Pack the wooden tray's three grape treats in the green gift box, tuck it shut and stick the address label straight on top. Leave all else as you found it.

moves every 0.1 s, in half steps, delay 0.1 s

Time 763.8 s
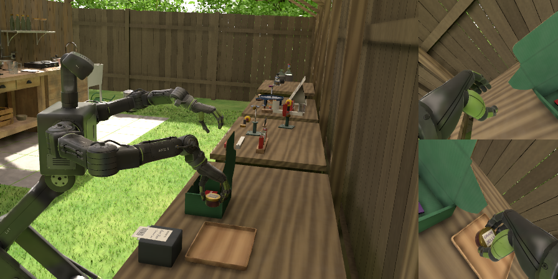C515 R508644595501600500599499511044t515515624i521573625m504574625r487568622l472569609e425598544 L511610714541591490412542521044t515483624i521424625m504424625r488423622l473421609e415592776

R427498581500526500500e520490517
R453498597500522500500e547484542
R480498608500516502500
R499500613500512502500
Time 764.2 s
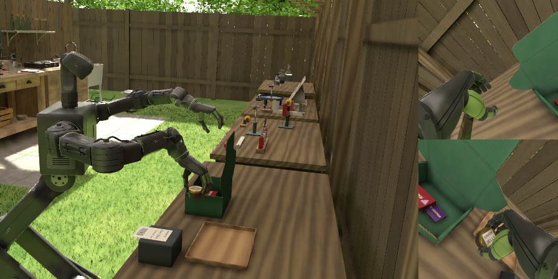C515 R495644612501600499600499493044t515515624i521573625m504574625r487568622l472569609e428596546 L511610714541591491412542521044t515483624i521424625m504424625r488423622l473421609e415592776

R514498613500510502500t499515498i500492499r501498499
R524498608500510500500
R535498601500510500500e557494604
R541498588502510500500e544492596
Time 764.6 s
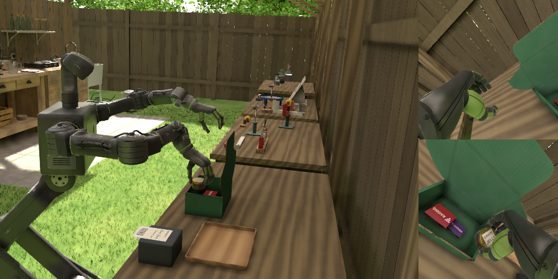C515 R499644636500600499599500485044t515515624i521573625m504574625r488567621l472569609e443595566 L511610715541591490412542521044t515483624i521424625m504424625r488423622l473421609e415592776

R540496568502510498500e530498579
R527498542500506498500
R510498515
hold
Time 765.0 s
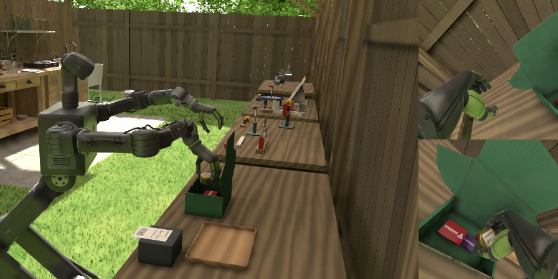C515 R506644650499600499598500479044t515515624i521573625m504574625r488568621l472569609e450594583 L511610715541591490412542521044t515483624i521424625m504424625r488423622l473421609e415592776

hold
hold
hold
hold
R498498498
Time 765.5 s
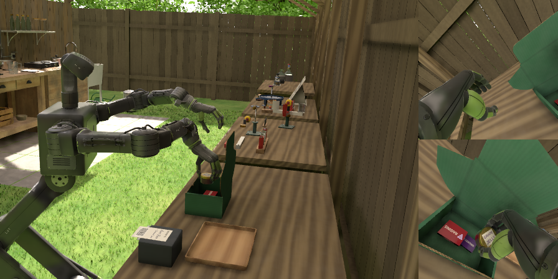C515 R506644649500600500598500479044t515515624i521573625m504574625r488568621l472569609e450594584 L511610715541591490412542521044t515483624i521424625m504424625r488423622l473421609e415592776

R499498496
hold
R498498498
hold
R498502498500502500500
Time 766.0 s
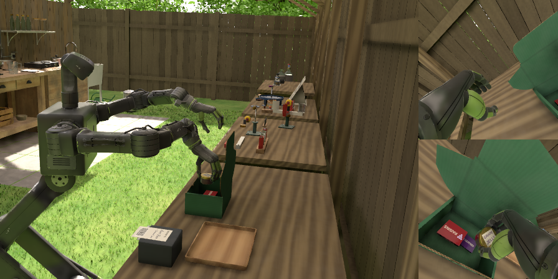C515 R506644649500600500598500479044t515515624i521573625m504574625r488568621l472569609e450595583 L511610715541591490412542521044t515483624i521424625m504424625r488423622l473421609e415592776

R499522496
R499546496500502500500
R497564496
R496572498
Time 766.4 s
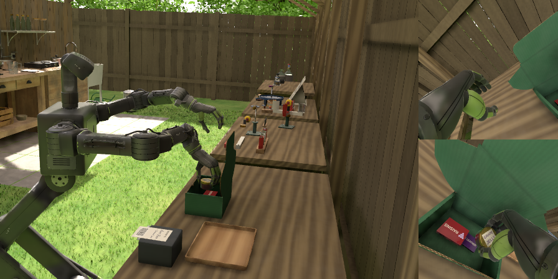C515 R507652649500600499598500478044t515515624i521573625m504574625r488568621l472569609e450598583 L511610715541591490412542521044t515483624i521424625m504424625r488423622l473421609e415592776

R498570498e500534502
R498562498e501528506
R498544498
R496530499
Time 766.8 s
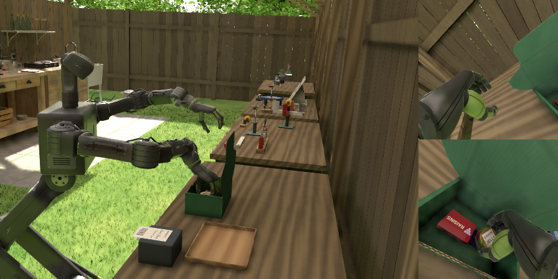C515 R507667648500600499598500478044t515515624i521573625m504574625r488568621l472569609e450605584 L511610715541591490412542521044t515483624i521424625m504424625r488423622l473421609e415592776

R498508500
hold
hold
R498498498t500511499i500494499m501495499r500499500
R498500498t500504500i500498500m500498500
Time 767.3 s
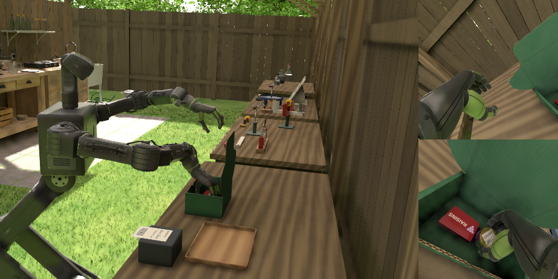C515 R506669649500600500598500478044t515515624i521573625m504574625r488568621l472569609e450607584 L511610715541591490412542521044t515483624i521424625m504424625r488423622l473421609e415592776

Rt500499500i500501500m500501500r500501500l500501500
R498494498t500497500i500503500m500503500r500503500l500504500
R498470498t500496500i500505500m500505500r500506500l500506500
R498438498t500490500i500514500m500513500r500519500l500517500
R496410499t500491500i500511500m500512500r500515500l501514500e501456494
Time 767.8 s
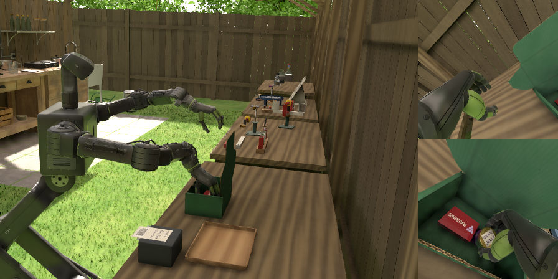C515 R507667648500600500598500478051t515511624i521576625m504577626r488571621l472573609e450606584 L511610715541591490412542521044t515483624i521424625m504424625r488423622l473421609e415592776

R492400501t500497500i500507500m500507500r500512500e499448496
R481412504t500502500m500501500e498456498
R475438505l500502500e498468500
R484466502
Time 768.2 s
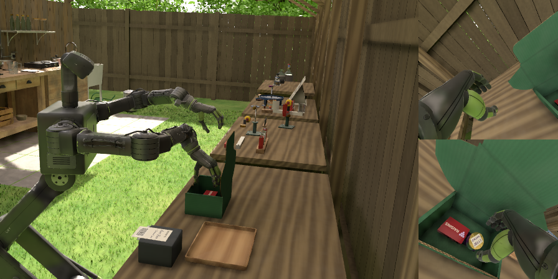C515 R505648649500600500598500478068t515505624i521587625m504588626r487587622l473587609e450597583 L511610715541591490412542521044t515483624i521424625m504424625r488423622l473421609e415592776

R492488499500502500500l499502500
hold
hold
B500501499
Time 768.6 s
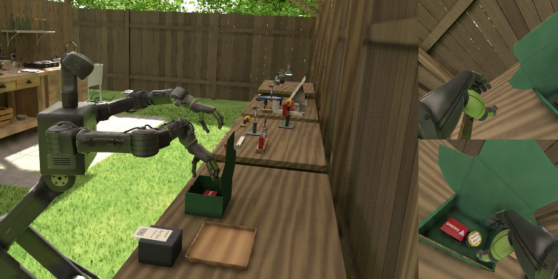C515 R503644649500600500597500477066t515507624i521587626m504587626r487587622l472589609e450594583 L511610715541591490412542521044t515483624i521424625m504424625r488423622l473421609e415592776

B497506490
B492516474
B488526456
B485534444
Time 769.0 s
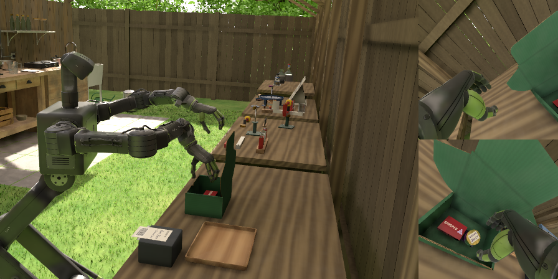C515 R501645646500600500597500474065t515507624i521587626m504587626r487587622l472589609e446594583 L512610711540591489412542524044t515483624i521424625m504424625r488423622l473421609e417592777

B483538438
B483538439
B486534445
B489525458
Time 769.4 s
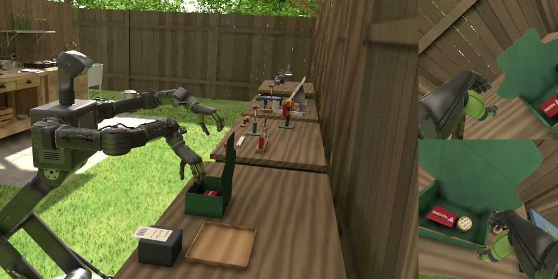C515 R489644638500600500590500457065t515507624i521587626m504587626r487587622l472589609e423594584 L511609700538591482418542539044t515483624i521424625m504424625r488423622l473421609e430592780

B494514475
hold
hold
hold
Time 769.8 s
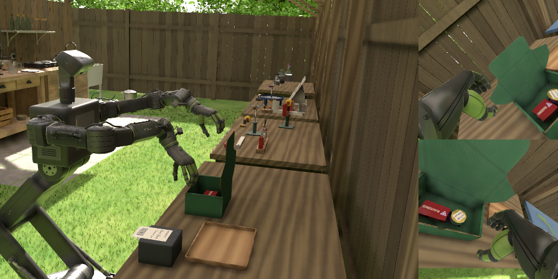C515 R483644634500600500586500450065t515507624i521587626m504587626r487587622l472589609e413595586 L511610694536591479422542546044t515483624i521424625m504424625r488423622l473421609e437592780

hold
hold
hold
hold
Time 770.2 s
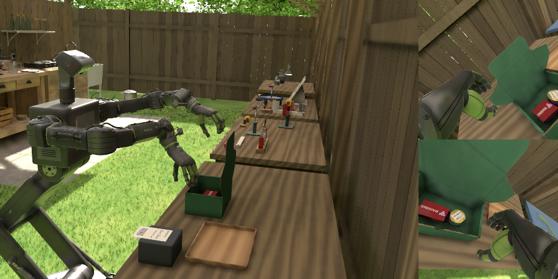C515 R483644634500600500587500450065t515507624i521587626m504587626r487587622l472589609e414594586 L511610694536591479422542546044t515483624i521424625m504424625r488423622l473421609e436592780

hold
hold
hold
R510478483504500499500 L503490478494492487500
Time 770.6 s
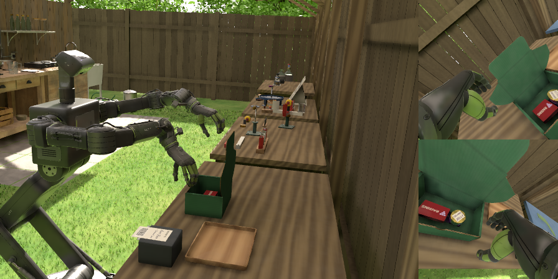C515 R484644634500600500587500450065t515507624i521587626m504587626r487587622l472589609e414594586 L511610694536591479422542546044t515483624i521424625m504424625r488423622l473421609e436592780

R524456467507500495500 L508484455485486474500
R537438450511498493500 L512480435480482465500
R544432439515498494500 L515478427479480461500
R551428432522498489500 L519474418479480463500
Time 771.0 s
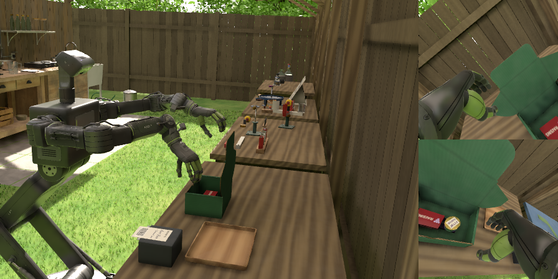C515 R488637629502600504587500451065t515507624i521587626m504587626r487587622l472589609e412592583 L513607686552582475426558535044t515483624i521424625m504424625r488423622l473421609e440595776

R553436432528496484500 L521470412480482465500
R551450430537496481500e472512466 L524468410485486472500e535518404
R547466430543494477500e470524464 L523470416490490481500e528506407
R545478433548494474500 L519472432494492487500e519498418
